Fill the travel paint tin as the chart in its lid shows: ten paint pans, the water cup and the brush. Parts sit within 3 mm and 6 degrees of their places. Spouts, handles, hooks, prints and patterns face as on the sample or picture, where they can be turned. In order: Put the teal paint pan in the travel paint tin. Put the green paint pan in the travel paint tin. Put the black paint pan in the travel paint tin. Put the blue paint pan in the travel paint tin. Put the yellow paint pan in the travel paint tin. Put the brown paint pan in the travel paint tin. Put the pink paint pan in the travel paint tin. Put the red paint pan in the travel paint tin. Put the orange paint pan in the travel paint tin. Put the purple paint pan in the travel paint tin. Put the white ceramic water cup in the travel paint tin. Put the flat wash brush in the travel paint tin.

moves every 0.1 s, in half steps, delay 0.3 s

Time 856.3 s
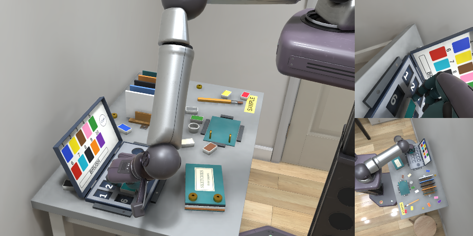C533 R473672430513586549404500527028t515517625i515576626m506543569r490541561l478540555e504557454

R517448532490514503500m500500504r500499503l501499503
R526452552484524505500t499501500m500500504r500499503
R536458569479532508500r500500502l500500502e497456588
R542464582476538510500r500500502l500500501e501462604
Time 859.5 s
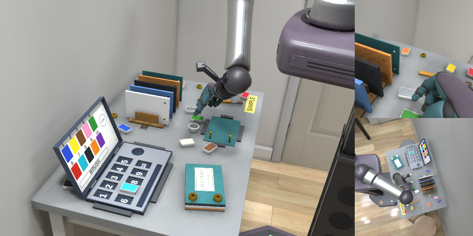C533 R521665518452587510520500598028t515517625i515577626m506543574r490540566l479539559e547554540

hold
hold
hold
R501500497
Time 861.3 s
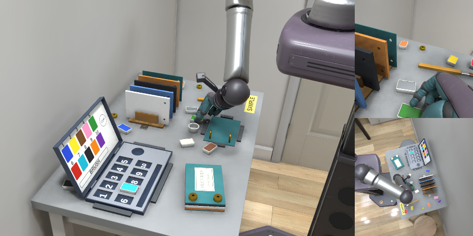C533 R522673518451587511522500598009t516529623i516564624m506543573r490540565l479539558e547561538

hold
Rt500507500i500494500
Rt500505500
Rt500505500i500495500
Rt500504500i500494500
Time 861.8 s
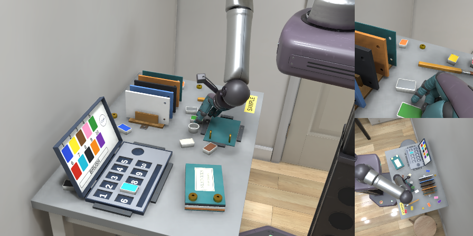C533 R522674519451587510522501598022t515521624i515573625m506543574r490540566l478539560e547562538

Rt500504500i500494500
Rt500504500i500494500
Rt501503499i501496499r500500499l501500499
Rt501504499i501495498m500500498r500500497l501500497
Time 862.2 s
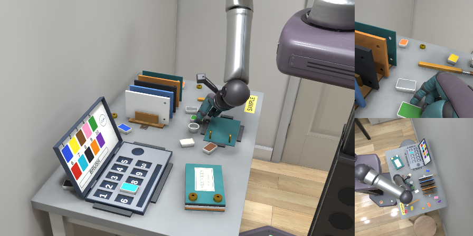C533 R522674519451587510522501598013t515527624i515566626m506543574r490540566l478539560e547562538

R502492499m500500497
R502480499i500496499m500500497r500500497
R498462497t500504499i500497499m500500497r500501498l500501498e506472510
R493448488497498499500
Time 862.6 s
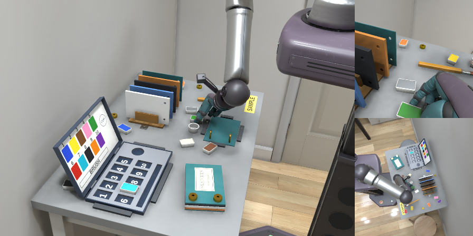C533 R522674519451587510522501598012t515527625i515565626m506543573r490540564l479539558e547562538

R481440476495496499500
R468440458488492496500m500500498r500501499l500500499
R451444441482486492500
R436452424472480489500
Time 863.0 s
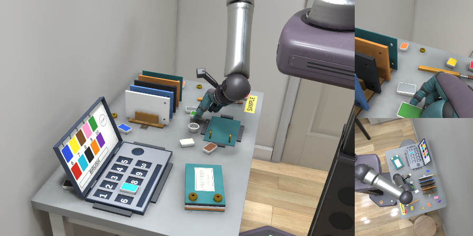C533 R521668518451587510521501598012t515527624i515565625m506543570r490541562l479540556e547558539

R423460411466476485500
R415468404465474484500e471440482
R408474401470478485500e457458470
R406482400479484489500e446488460
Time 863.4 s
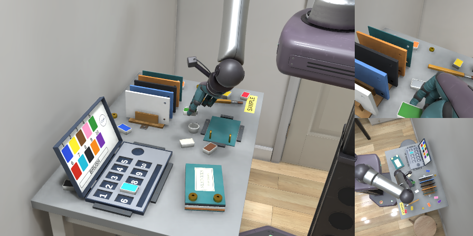C533 R513660508455589497514511598012t515527624i515565625m506543568r490542561l479540555e545549539

R402488398492496498500e423514441
R401496396505508504500e407542418
R403502395518518510500
R406508398527526514500
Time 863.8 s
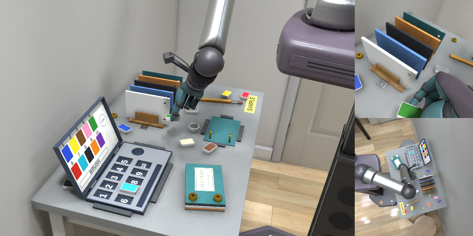C533 R499656492464591478505525597012t515527624i515565625m506543568r490542561l479540555e538541535

R411514402533528516500
R413520405534528515500
R424530415530524512500
R438536432522518510500
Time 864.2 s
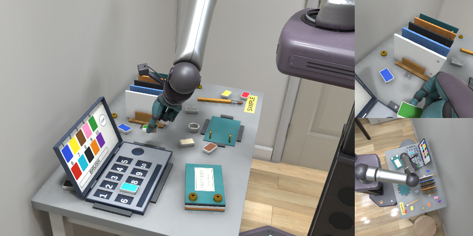C533 R483657476458590490513517598012t515527624i515565625m506543568r490542561l479540555e523549520

R458542453515512505500
R475546473
R487544487
R497536495501500502500e503534482
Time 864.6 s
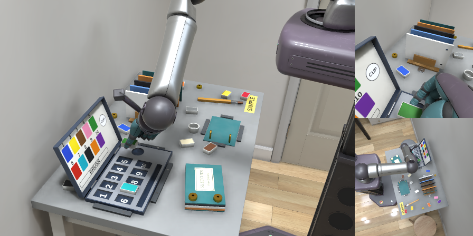C533 R470662463452587510525502597012t515527624i515565625m506543568r490542561l479540555e510560496

R500524500
R502514499
hold
hold
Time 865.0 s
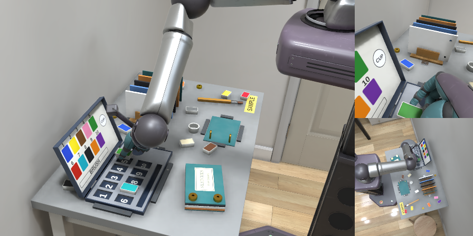C533 R467668461452587513527500596012t515527624i515565625m506543568r490542561l479540555e509567488

R503498501
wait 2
R502502503497500499500
R502506503497498499500
R503508505496498498500
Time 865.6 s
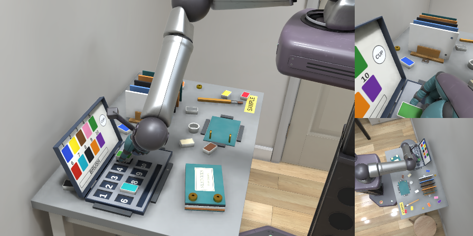C533 R467670461452587513527500596012t515527624i515565625m506543568r490542561l479540555e509569488

R504510502
R504508502
R503508501
hold
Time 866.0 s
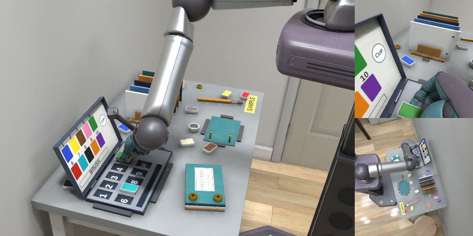C533 R467671461452587512526501597012t515527624i515565625m506543568r490542561l479540555e510569488

hold
hold
hold
R503498501
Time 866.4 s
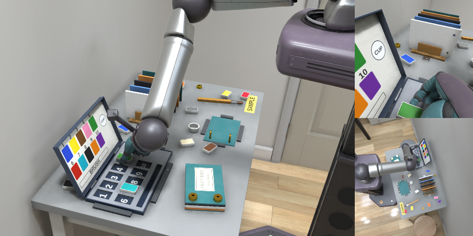C533 R468672461453587511526502597012t515527624i515565625m506543568r490542561l479540555e510570488

hold
R504498502
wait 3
Rt499503499i500497499
Rt500501500i500499500
Rt500499500i500501500
Rt500498500i500503500
hold
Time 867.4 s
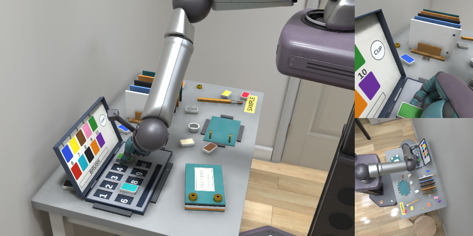C533 R468672461453587511526502597012t515527624i515565625m506543568r490542561l479540555e510570488

R503498501
R503496501m500500502r500500502l500500502
R503484501l500499502
R503468501m500500502l500499503
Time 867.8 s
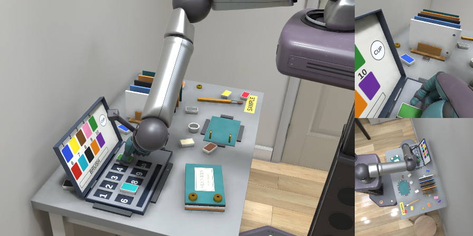C533 R468672461453587511526502597016t515525624i515568625m506543568r490542561l479540555e510570489

R499446503500494500500m500500502r499500502
R498428504500486500500m500500502
R491420505499476498500m500500502l501500502
R490420506500468496500m500500502r500499501
R486426508500460496500m500500502
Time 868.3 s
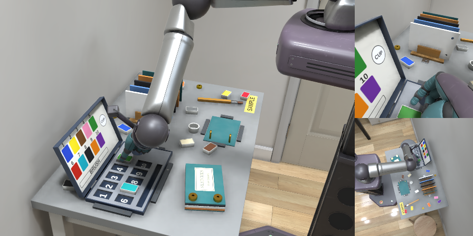C533 R468669461452587511525502597016t515525624i515568625m506543570r490542563l478539558e509567490

R484430507501454495500r500499501e508428542
R482434509501452495500m500501502e513424546
R481436507501450495500
R482440509501450495500
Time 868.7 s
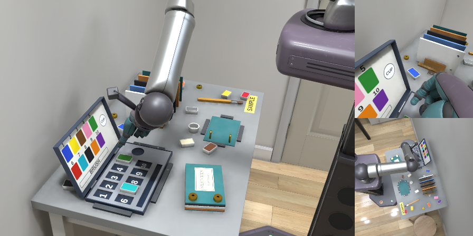C533 R466656462453588503510502599016t515525624i515568625m506543573r490541565l479539560e509555496

R480442510501450495500
R480446510501450495500
R479446508502450496500
R479450508502448496500
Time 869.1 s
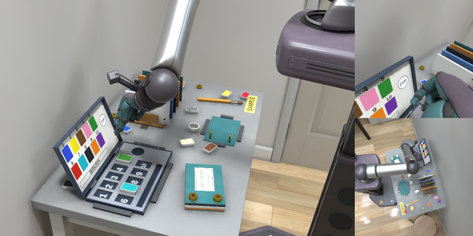C533 R463646462456590492483501599016t514525624i515568625m507544574r490540566l479539560e511543502

R477452509502448496500
R476456510502448496500
R475458508502450496500e533448532
R475460508504450495500
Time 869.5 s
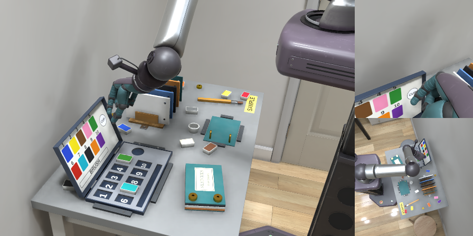C533 R459638463463591481457501590016t515525624i515568625m507544574r490540566l479539560e515531508

R472462507505450497500
R470466508505450497500
R470472508503450498500
R470476508503450498500
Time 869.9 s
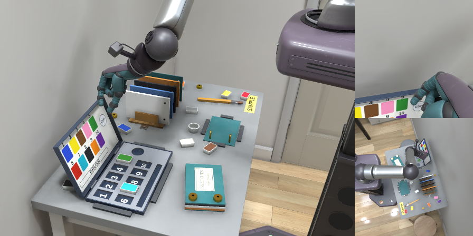C533 R455631464472592474433501574016t515525624i515568625m507544574r490540566l479539560e520522512

R470480508504450500500
R474490506504454500500
R476500507504462500500
R482520506503470498500
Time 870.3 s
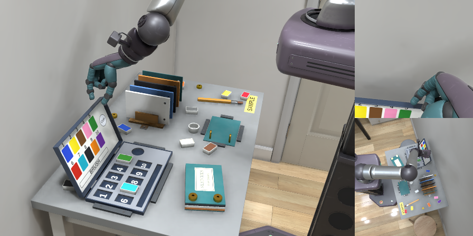C533 R450627465481593470415500553016t515525624i515568625m507544574r490540566l479539560e524515514

R489538504502478499500
R494548501
R498548501e492556518
R501534502
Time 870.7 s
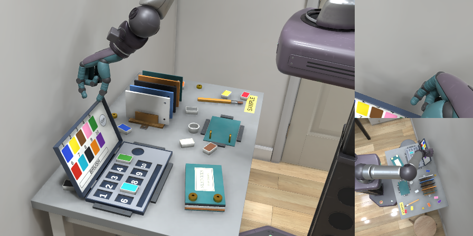C533 R446627466489594469405500532016t514525624i515568625m507544574r490540566l479539560e524513513

hold
hold
hold
hold
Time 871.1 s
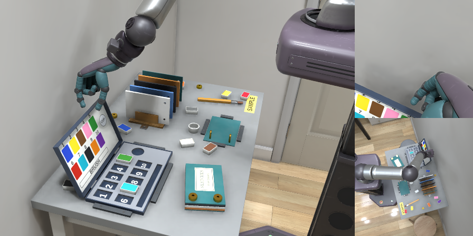C533 R445634466491594468404500527016t514525624i515568625m507544574r490540566l479539560e523520515

R503504501t501494500i500507500
R503508501t501492500i500509500
R503516501
R503520501t500496500i500503500
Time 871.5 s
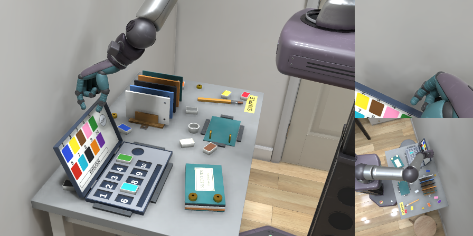C533 R445635466491594468404500527016t515525624i515568625m507544574r490540566l479539560e523521515

R503524501
R503524501
R503522501
R502516499
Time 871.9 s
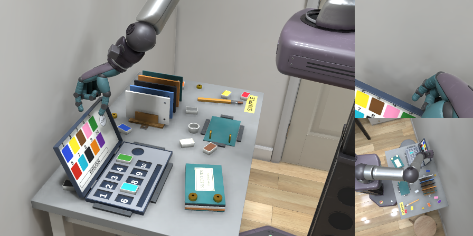C533 R445638466491594468404500527028t515517624i515577625m506544575r490540566l479539560e522524516

hold
hold
R503500501503500501500
hold
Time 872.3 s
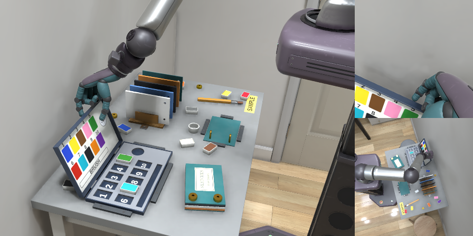C533 R445641466491594468404500527029t515517624i515577625m506544575r490540566l479539560e522527517

hold
R501498502500500500500
hold
hold
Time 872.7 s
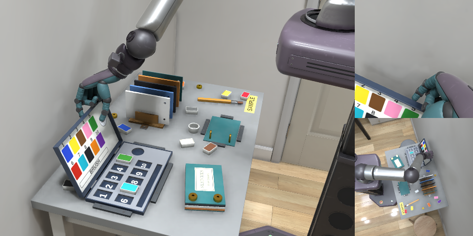C533 R445642466491595469404500527029t515517624i515577625m506544575r490540566l479539560e522528516

hold
R514496496
R527494491
R547486486
R561480482
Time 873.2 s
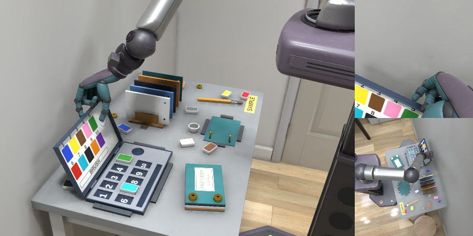C533 R445642466491595469404500527029t515517624i515577625m506544575r490540566l479539560e521528516

R576476478e532488534
R584480478e534494538
R590488475
R589496477
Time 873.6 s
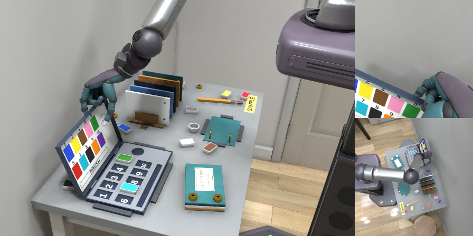C533 R451640465491595469404500527029t515517624i515577625m506544575r490540566l479539560e523527518

R578504479
R564508483
R542506489
R522504494
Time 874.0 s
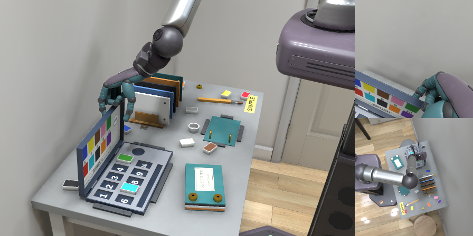C533 R464638461491595469404500527029t515517624i515577625m506544575r490540566l479539560e528526524

R503500501
R490500503
R489500504
hold
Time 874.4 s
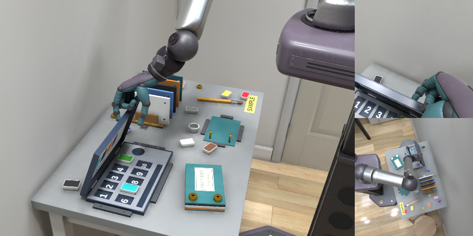C533 R472639459491595469404500527029t515517624i515577625m506544575r490540566l479539560e530529526

hold
hold
R503484501t500496500i500504500
R502468499
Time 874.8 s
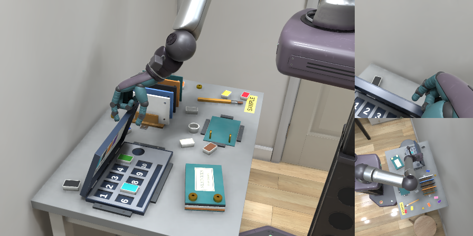C533 R470639459491595469404500527029t515517624i515577625m506544575r490540566l479539560e530528526

R499444498498498501500
R493432497e514434492
R484432493497494499500e511436487
R473442486496490500500e505444481
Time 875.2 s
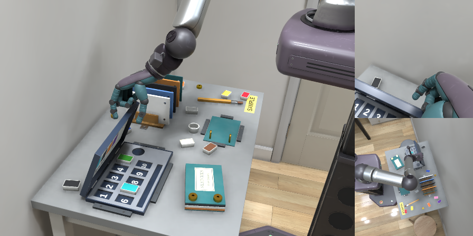C533 R470637459491595469404500527033t515514624i515580625m506544575r490540566l479539560e530527525

R453462477494486501500e490468476
R437482468492480502500
R419504458489476502500
R408524450488472503500
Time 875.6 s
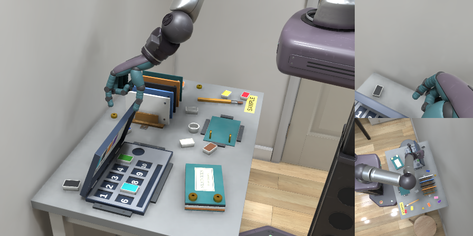C533 R467627458492594467403500523034t515513624i515581625m506544575r490540566l479539560e532517523

R409548445487470501500
R414568442487468501500
R426590442487468501500
R435606441487468501500
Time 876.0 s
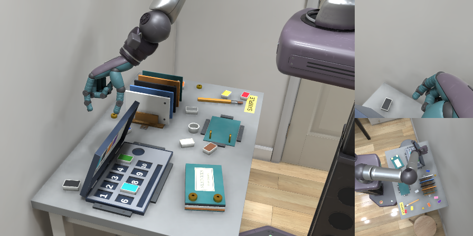C533 R454628451496592461401500510034t515513624i515581625m506544575r490540566l479539560e526517518

R445620447487472501500
R453626456488474500500
R464622468491482501500
R478610478494488501500
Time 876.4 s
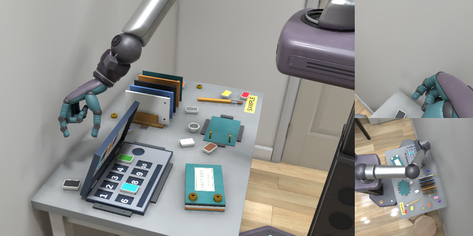C533 R442641441504589454400501492034t515513624i515581625m506544575r490540566l479539560e517532510

R488590488
R498568497498498501500
R502540499
R503520501
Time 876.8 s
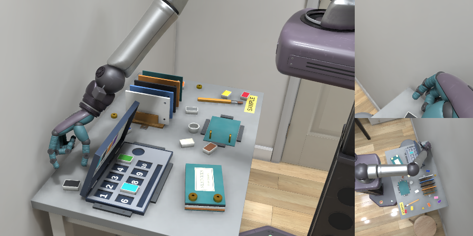C533 R436660435509586451402500482034t515513624i515581625m506544575r490540566l479539560e512554503

hold
hold
hold
R503510501
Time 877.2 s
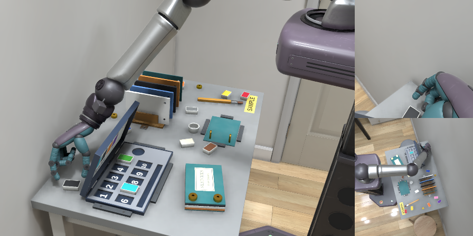C533 R436667435510586450402500481034t515513624i515581625m506544575r490540566l479539560e513563500

R503524501503498501500
R503534501
R503534501
R503524501
hold
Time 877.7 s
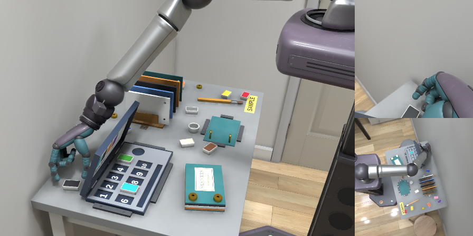C533 R436669435510586450402500481034t515513624i515581625m506544575r490540566l479539560e513565500

hold
hold
hold
Rt500506500i500495500
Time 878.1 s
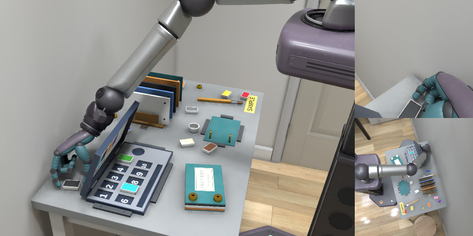C533 R436674435510587451402500480034t515513624i515581625m506544575r490540566l479539560e513569498

hold
Rt500506500i500495500
Rt500504500i500495500
Rt500504500i500495500
Rt500501500i500498500m500500499
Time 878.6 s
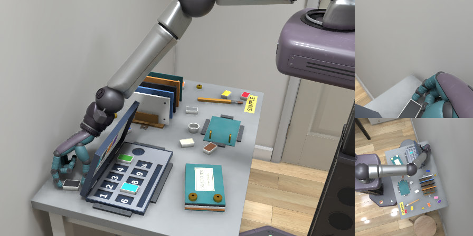C533 R436674435510587451402500480028t515518624i515576625m506544575r490540566l479539560e513569498

Rt500503499i500497499m500500497r500500498l500500498
Rt500506499i500495499r500500497l500500497
R503494501m500500497
R503488501m500500497r500500497l501500498
R503480501m500500497r500501498l500501498
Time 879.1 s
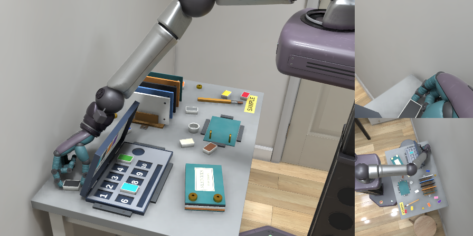C533 R436674435510587451402500480026t515519624i515574625m507544573r490540565l479539559e513569498

R503474501i501495500
R503476501
hold
hold
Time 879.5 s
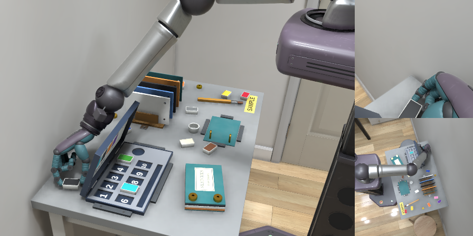C533 R436672435510587451402500480025t515520624i515574625m507544569r490541561l479540556e513568498

hold
hold
R504482500
R506464499500502500500
R511436498505504501500
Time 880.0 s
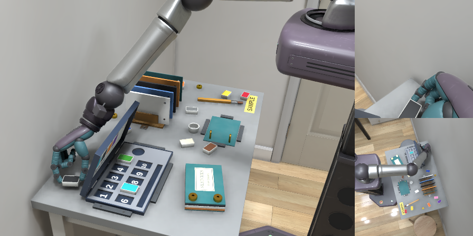C533 R436670435510587451402500480025t515520624i515574626m507544569r490541561l478540556e513565499

R516412495511508503500
R520388495521514504500
R525374492530520503500
R532372495536524502500e481300421
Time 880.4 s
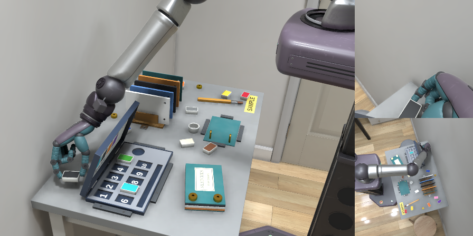C533 R436664434509587452402500482025t515520624i515574626m507544569r490541561l478540556e512561500

R540378497540528501500e491300391
R549388501540530501500
R560398504539532500500
R570412505534532498500
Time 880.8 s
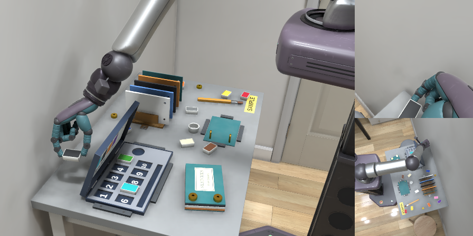C533 R440645434503594466400500492025t515520624i515574626m507544569r490541561l478540556e509536497

R580430506528530497500
R594452505522526498500
R608476505517522497500
R621502507506518499500
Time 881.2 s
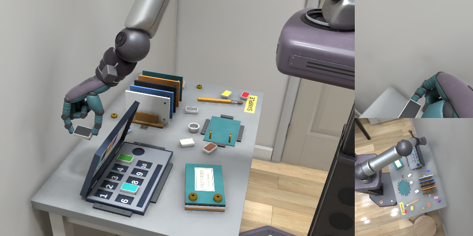C533 R449630434498599485400500509025t515520624i515574626m507544569r490541561l478540556e511508479

R631524508496512500500
R630550511483504503500
R622568513472496507500
R605584512463490508500e471624631
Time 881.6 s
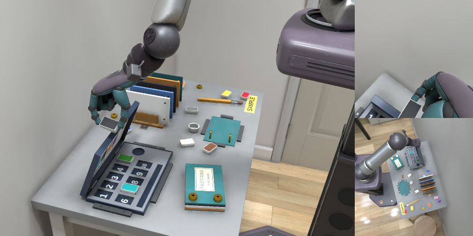C533 R465627436498600493402499522025t515520624i515574626m507544569r490541561l478540556e516497470

R584590508458488508500e482646646
R558588507460486507500
R532586507465486507500
R499586510468486505500
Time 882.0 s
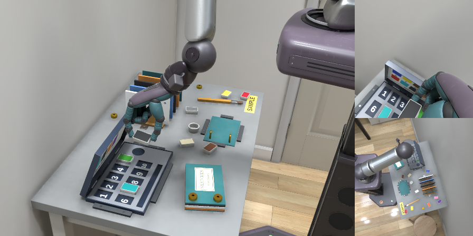C533 R484638438495598480402499520025t515520624i515574626m507544569r490541561l478540556e513507483

R472588512470486504500t501504500
R449586516474486504500
R439582518480488502500
R445568517
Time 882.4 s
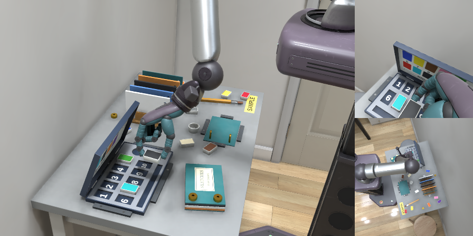C533 R488652438494592460401499513025t515520624i515574626m507544569r490541561l478540556e513530503

R459554513494496501500
R477538509
R489528504
R497516502
